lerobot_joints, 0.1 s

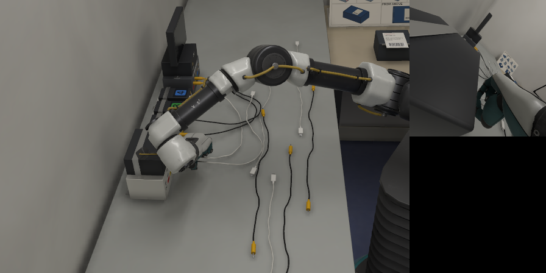R joints -42 134 55 -68 104 -50, 380 -585 893, -29 -6 -95, -86 -42 29, 0, tips 16 39 107, 19 52 110, 7 45 62, -10 43 55, -22 42 51. Torso joints 193. Base. Camera 1172 141 1815, -60 -52 -62, -60 79 -8
{"j1.pos": -41.7, "j2.pos": 134.1, "j3.pos": 55.3, "j4.pos": -67.7, "j5.pos": 104.0, "j6.pos": -49.8, "grip.pos": 0, "thumb_x.pos": 16.3, "thumb_y.pos": 39.0, "thumb_z.pos": 107.5, "index_x.pos": 18.9, "index_y.pos": 51.8, "index_z.pos": 109.6, "middle_x.pos": 6.9, "middle_y.pos": 45.1, "middle_z.pos": 62.4, "ring_x.pos": -10.4, "ring_y.pos": 43.3, "ring_z.pos": 55.5, "little_x.pos": -22.0, "little_y.pos": 41.9, "little_z.pos": 50.5, "t1.pos": 192.8, "forward.pos": 0.0, "left.pos": 0.0, "turn_left.pos": 0.0}

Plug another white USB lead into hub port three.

{"j1.pos": -44.9, "j2.pos": 135.1, "j3.pos": 50.5, "j4.pos": -67.1, "j5.pos": 104.0, "j6.pos": -52.2, "grip.pos": 1, "thumb_x.pos": 20.3, "thumb_y.pos": 56.0, "thumb_z.pos": 96.4, "index_x.pos": 22.8, "index_y.pos": 34.9, "index_z.pos": 96.6, "middle_x.pos": 6.9, "middle_y.pos": 45.1, "middle_z.pos": 62.3, "ring_x.pos": -10.7, "ring_y.pos": 43.7, "ring_z.pos": 55.9, "little_x.pos": -22.2, "little_y.pos": 41.8, "little_z.pos": 50.4, "t1.pos": 192.8, "forward.pos": -0.1, "left.pos": -0.1, "turn_left.pos": 0.0}
